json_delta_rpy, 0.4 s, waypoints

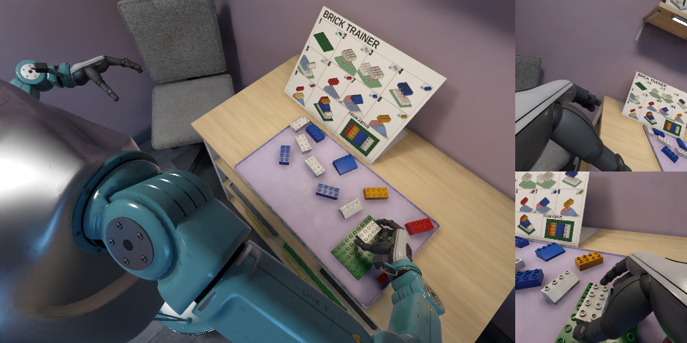R 302 -552 30, 29 59 -76, 90 -44 0, 50, tips 18 2 124, 15 89 126, 6 44 65. L 386 232 221, 5 -91 -41, -100 -2 -8, 96, tips 15 12 123, 21 -106 124, 4 -106 125. Base. Camera 22 -382 748, 41 24 -88, 41 -91 -5

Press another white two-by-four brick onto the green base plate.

{"right": {"position": {"x": 38.8, "y": 38.4, "z": 36.7}, "rotation": {"roll": 0.0, "pitch": -0.2, "yaw": -0.2}, "grip": 0.56, "thumb": {"thumb_x": -2.0, "thumb_y": -2.0, "thumb_z": 0.0}, "index": {"index_x": 0.0, "index_y": 4.0, "index_z": 0.0}, "middle": {"middle_x": 0.0, "middle_y": -0.3, "middle_z": 8.3}}, "left": {"position": {"x": -0.1, "y": -0.1, "z": -0.1}}, "base": {"forward": -0.2, "left": -0.2, "turn_left": -0.1}}
